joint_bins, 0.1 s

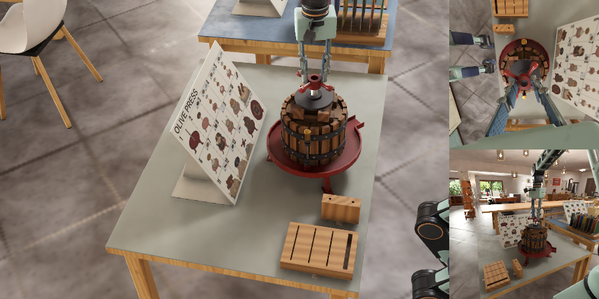R joints -4 20 -11 90 4 71 -112, 523 -37 336, 0 0 -100, 97 26 0, 35. Torso joints 317. Base. Camera 333 1192 1274, 25 -68 -69, -96 -27 -9

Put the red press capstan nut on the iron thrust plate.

128 128 128 129 128 127 128 48 128 128 128 128
